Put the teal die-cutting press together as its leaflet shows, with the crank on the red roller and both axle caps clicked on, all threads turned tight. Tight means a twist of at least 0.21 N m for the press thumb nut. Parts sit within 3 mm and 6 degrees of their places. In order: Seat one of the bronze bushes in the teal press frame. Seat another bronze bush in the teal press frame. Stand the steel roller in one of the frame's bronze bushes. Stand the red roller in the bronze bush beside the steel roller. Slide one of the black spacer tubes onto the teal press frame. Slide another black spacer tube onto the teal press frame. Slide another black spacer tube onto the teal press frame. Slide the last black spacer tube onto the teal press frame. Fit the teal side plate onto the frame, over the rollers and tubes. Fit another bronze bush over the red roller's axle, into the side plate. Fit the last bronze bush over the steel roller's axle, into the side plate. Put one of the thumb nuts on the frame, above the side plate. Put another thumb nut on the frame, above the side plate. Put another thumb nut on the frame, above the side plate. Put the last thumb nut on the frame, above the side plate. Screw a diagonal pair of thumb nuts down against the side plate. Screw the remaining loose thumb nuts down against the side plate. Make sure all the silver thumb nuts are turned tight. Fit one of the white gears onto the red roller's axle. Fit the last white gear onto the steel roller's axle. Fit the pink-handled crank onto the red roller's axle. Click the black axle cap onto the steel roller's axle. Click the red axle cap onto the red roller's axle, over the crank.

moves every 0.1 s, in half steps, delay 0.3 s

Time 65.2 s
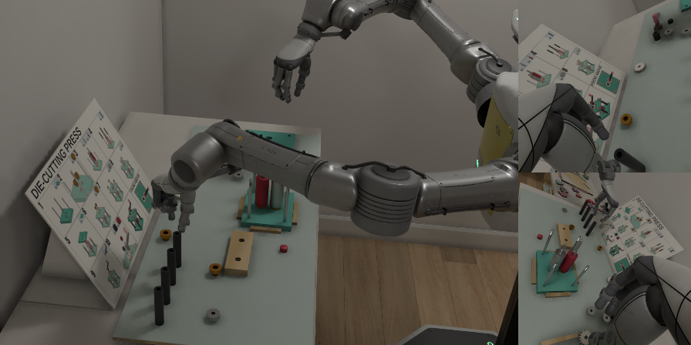C531 R534685655499600500429500429029t515528635i525573636m507574635r489544571e618640731 L471710545499600501557501418017t515472634i516426635m507453580r489457571e565655489

L502532500t500499500i500501500
L504516500t501496500i500504500
L504506500
Lt501496500i500504500
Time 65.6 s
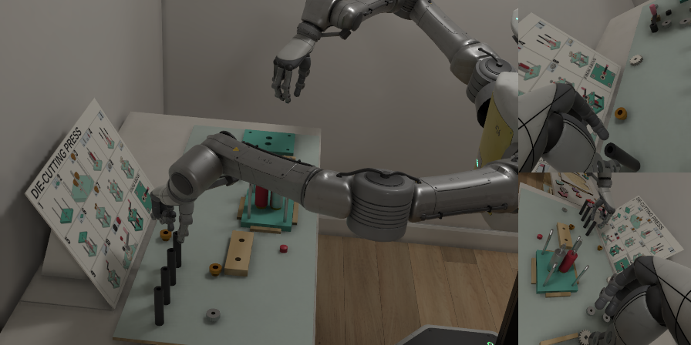C531 R533685655500600500429500429029t515528635i525573636m507574635r489544571e618640731 L470719546500600500557499418016t515472634i516427635m507453580r489457571e563660490

Lt500497500i500504500
Lt500497500i500504500
L502496500t500497500i500504500
L502492500t500497500i500504500
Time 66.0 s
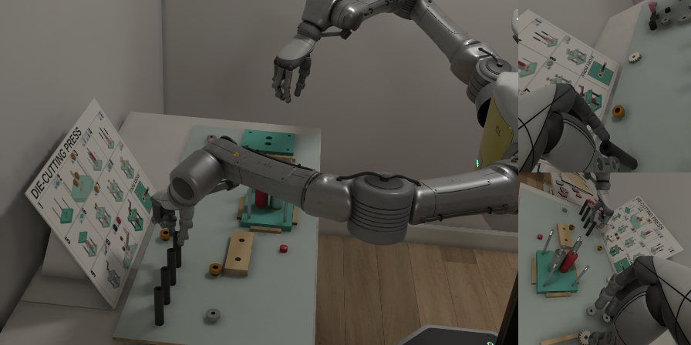C531 R534685655499600500429500429029t515528635i525573636m507574635r489544571e618639731 L470720546500600500557500418009t516467634i517431635m507453580r489457571e563660490

L502488500t500497500i500505500
L502482500t500498499i501504499
L504476500t501491497i502509496m500500497r500500498
L504472500t501484495i502515494r500500497
